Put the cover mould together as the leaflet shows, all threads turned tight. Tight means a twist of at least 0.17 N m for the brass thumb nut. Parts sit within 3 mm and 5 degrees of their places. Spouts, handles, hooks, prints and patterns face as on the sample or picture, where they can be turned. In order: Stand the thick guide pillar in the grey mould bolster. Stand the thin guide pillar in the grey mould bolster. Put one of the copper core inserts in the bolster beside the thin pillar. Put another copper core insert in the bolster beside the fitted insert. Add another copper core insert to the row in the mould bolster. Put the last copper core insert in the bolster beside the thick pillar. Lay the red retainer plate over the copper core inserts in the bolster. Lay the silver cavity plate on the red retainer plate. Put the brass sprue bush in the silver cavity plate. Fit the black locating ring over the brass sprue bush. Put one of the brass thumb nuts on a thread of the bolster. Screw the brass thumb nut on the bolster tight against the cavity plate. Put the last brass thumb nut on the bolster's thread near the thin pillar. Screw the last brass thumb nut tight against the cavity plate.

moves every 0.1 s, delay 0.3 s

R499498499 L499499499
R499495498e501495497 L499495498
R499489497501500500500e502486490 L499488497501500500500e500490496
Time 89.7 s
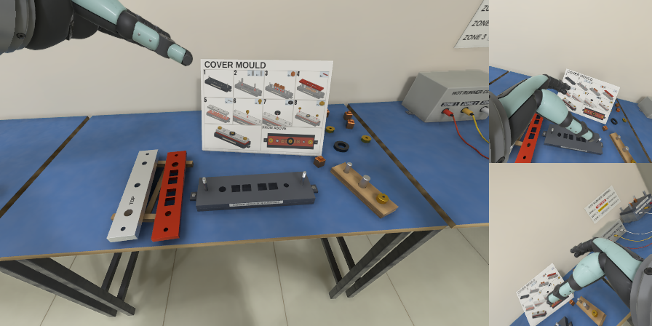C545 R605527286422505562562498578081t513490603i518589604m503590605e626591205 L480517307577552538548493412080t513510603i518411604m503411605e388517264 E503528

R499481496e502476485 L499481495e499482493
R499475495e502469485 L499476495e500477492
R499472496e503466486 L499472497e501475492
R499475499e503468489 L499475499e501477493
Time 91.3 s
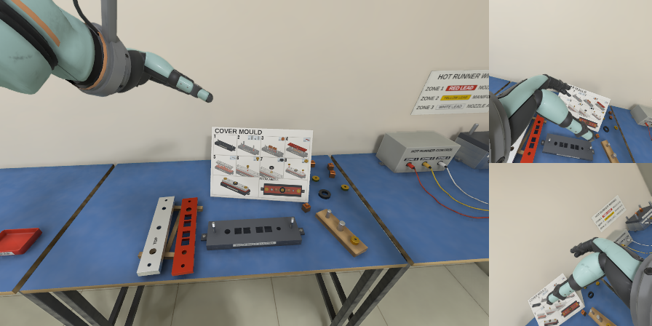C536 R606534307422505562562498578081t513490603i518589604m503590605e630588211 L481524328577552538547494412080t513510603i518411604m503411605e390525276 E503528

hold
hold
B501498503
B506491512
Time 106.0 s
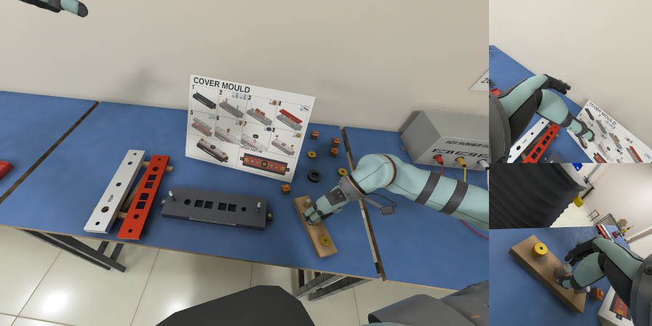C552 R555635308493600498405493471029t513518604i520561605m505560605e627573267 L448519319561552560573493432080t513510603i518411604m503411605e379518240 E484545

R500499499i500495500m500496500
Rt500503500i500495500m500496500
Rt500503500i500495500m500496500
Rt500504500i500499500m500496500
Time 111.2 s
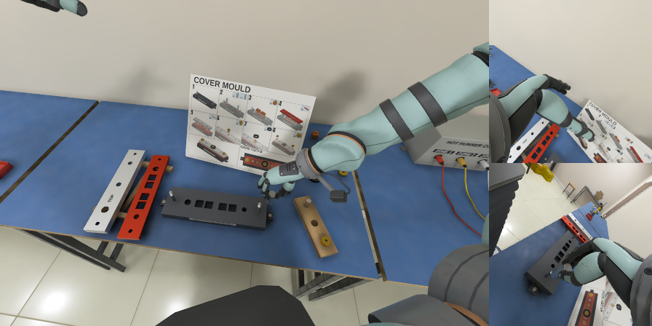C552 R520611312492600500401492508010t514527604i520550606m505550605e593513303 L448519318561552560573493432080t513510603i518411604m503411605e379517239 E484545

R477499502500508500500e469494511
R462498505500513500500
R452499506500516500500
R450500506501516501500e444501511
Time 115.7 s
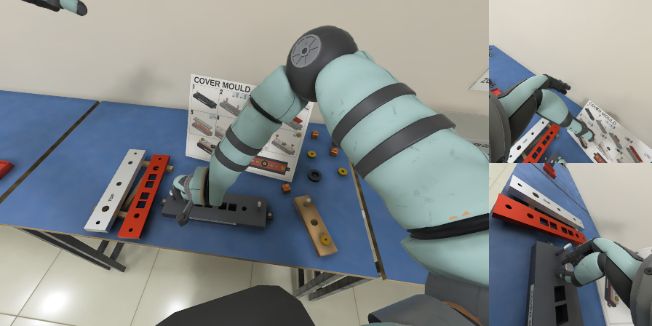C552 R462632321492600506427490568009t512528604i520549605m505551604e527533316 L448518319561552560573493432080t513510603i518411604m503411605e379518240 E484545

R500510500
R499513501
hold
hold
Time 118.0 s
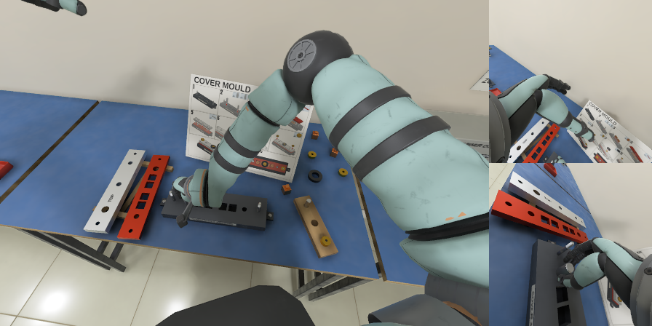C552 R461634320493600505427491568026t512519604i521558605m505558605e526534315 L448518318561552560573493432080t513510603i518411604m503411605e380517239 E484545

R501482499
R501478500e500481495
R501481500
R501486499
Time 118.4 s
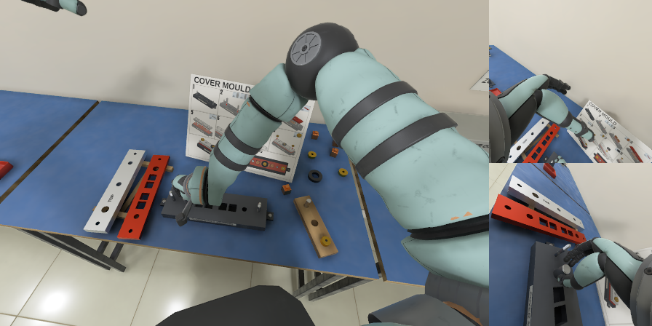C552 R462630320493600505427491568026t512520604i521558605m506559605e527532315 L448518318561552560573493432080t513510603i518411604m503411605e379517239 E484545

hold
R501497500
hold
hold
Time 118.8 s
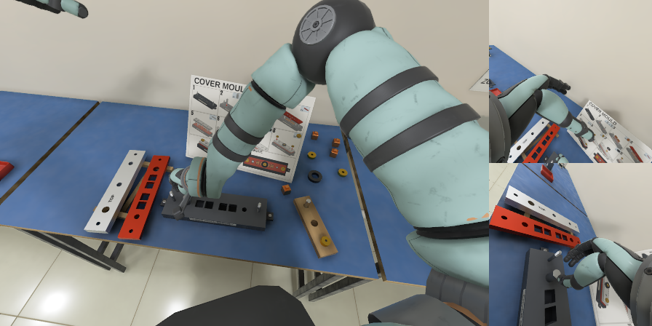C552 R461624321493600505427491568026t512520604i521558605m506559606e527525313 L448519318561552560573493432080t513510603i518411604m503411605e379518239 E484545

R507498498499499501500
R515498498498498502500
R525497500498495505500
R535496503498491507500
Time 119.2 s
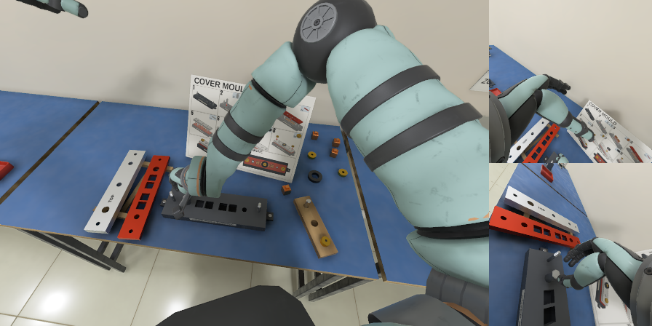C552 R462624320493600505427491568026t512520604i521558605m506559606e527524313 L448519318561552560573493432080t513510603i518411604m503411605e380518239 E484545

R542498509501488506500e560510512
R545502513505487506500e563513507
R546505510505487508500e571522502
R548506506503489509500
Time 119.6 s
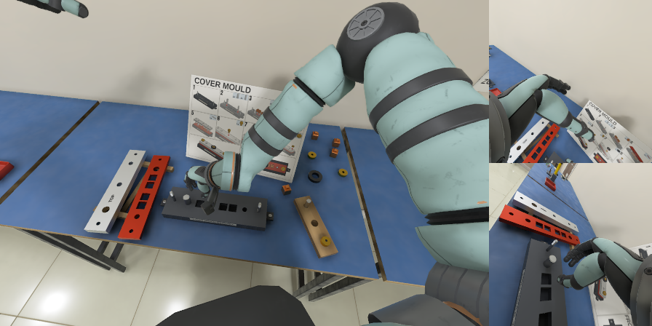C552 R474623322485599501421487560026t512520604i521558605m506559606e544527319 L448519319561552560573493432080t513510603i518411604m503411605e380518239 E484545

R550503503500494512500
R551497501498498514500
R552494500499502513500
R549492499499504510500e562524453
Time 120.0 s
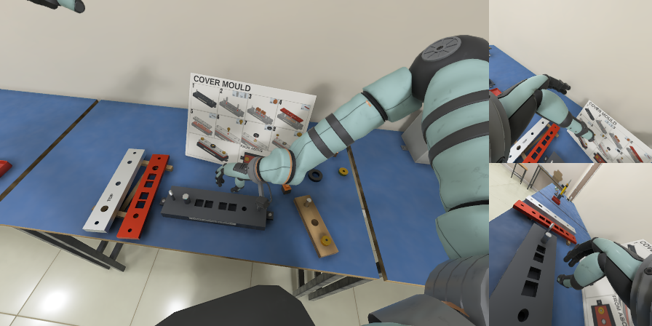C552 R494624325472596503415473545026t512520604i521558605m506559606e575535319 L448518318561552560573493432080t513510603i518411604m503411605e379517239 E484545

R540491499500503506500e543515459
R530492498e532511465
R525493498e527518465
R528492497501500499500
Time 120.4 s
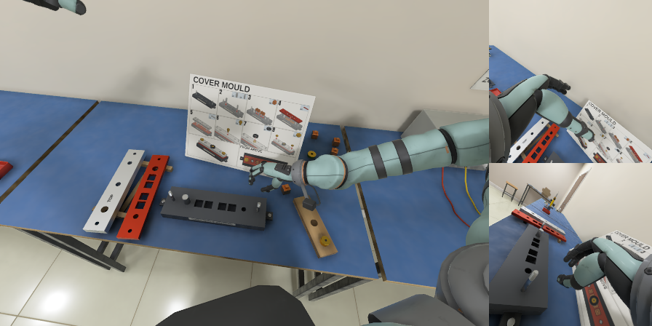C552 R515622326456590503422460548026t512520604i521558605m506559605e608549302 L448518318561552560573493432080t513510603i518411604m503411605e379518239 E484545

R536490494501498496500
R537489491502494493500
R532490491502491490500
R525493493502490488500e504480490
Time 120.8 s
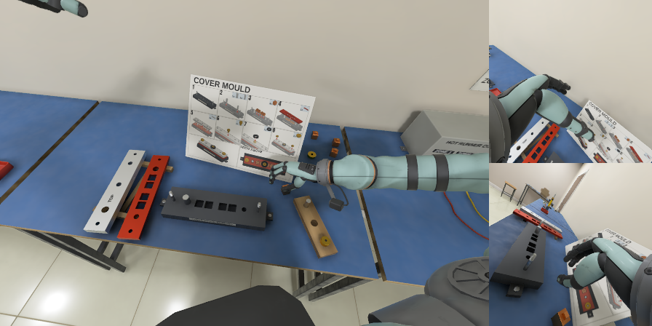C552 R529619325458590503421461547026t512520604i521558605m506559606e622554285 L448519319561552560573493432080t513510603i518411604m503411605e379518239 E484545

R521497495502490486500e500483497
R520502496501490486500e498486501
R519507497501491486500
R516510498502493488500
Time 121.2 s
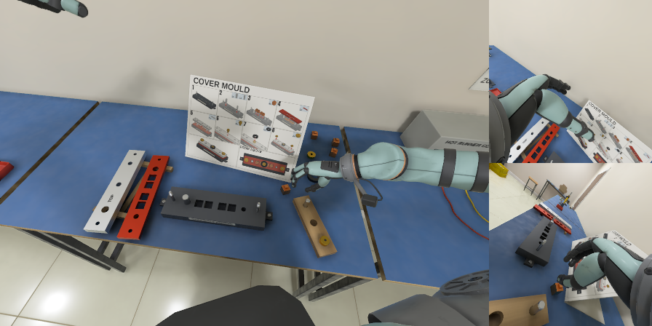C552 R543617323473596502410474535026t512520604i521558605m506559606e627549275 L448519319561552560573493432080t513510603i518411604m503411605e379518240 E484545

R509512498501496493500
R503509497500498497500
R500503498
hold
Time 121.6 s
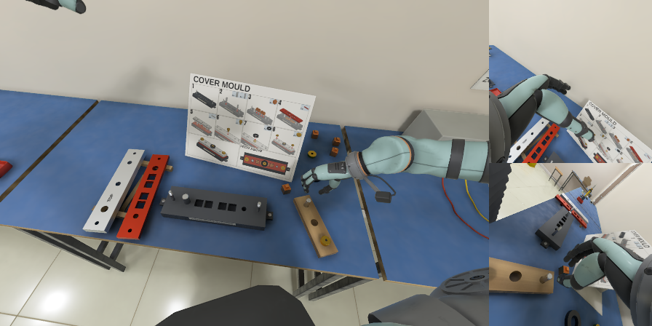C552 R551620321490600502403490524026t512520604i521558605m506559606e627544275 L448518318561552560573493432080t513510603i518411604m503411605e379517239 E484545

hold
R500499499
hold
hold
Re503512495
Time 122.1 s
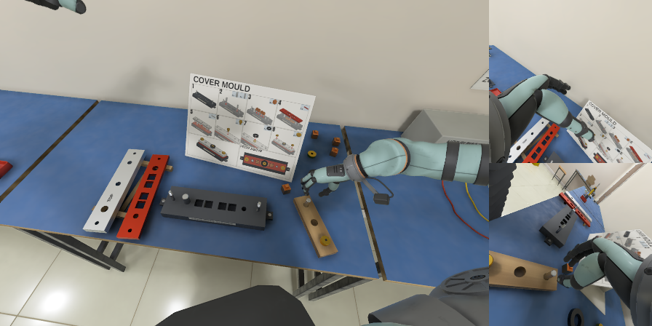C552 R552622321493600501403493522026t512520604i521558605m506559606e626546275 L448518318561552560573493432080t513510603i518411604m503411605e379517239 E484545

Re505520492
Re504524491
Re504528489
Re502533488
Re501530489
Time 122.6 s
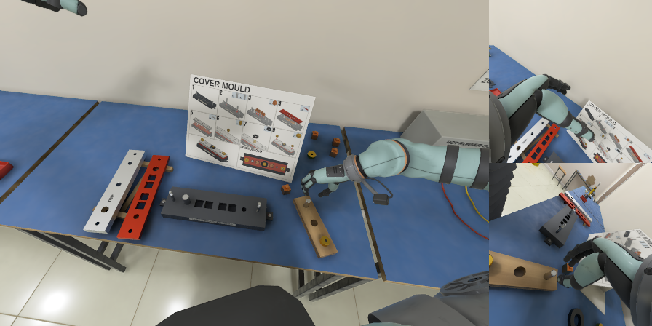C552 R552623321493600501403493522026t512520604i521558605m506559606e628550274 L448518319561552560573493432080t513510603i518411604m503411605e379517239 E484545

hold
hold
hold
R498504499
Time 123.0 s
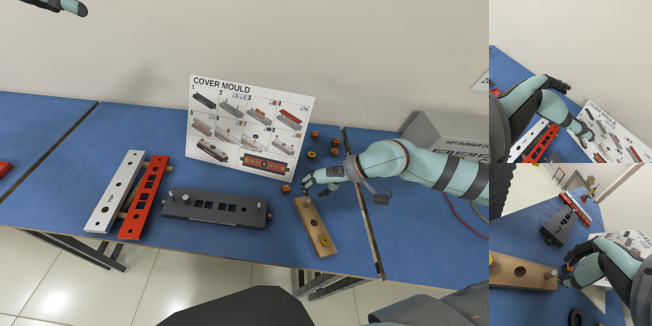C552 R552623322493600501403493522026t512520604i521558605m506559606e629563269 L448519319561552560573493432080t513510603i518411604m503411605e379518239 E484545

R498511498500500499500
R498516498
R498519499
R498517499
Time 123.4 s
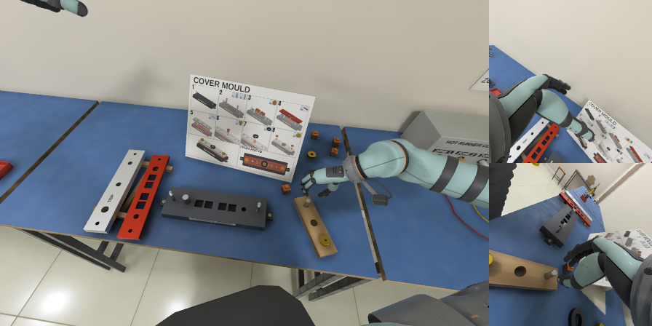C552 R552624322493600501403493522026t512520604i521558605m506559606e629565269 L448519319561552560573493432080t513510603i518411604m503411605e379518239 E484545

R498513499
R499506498
hold
R500499499
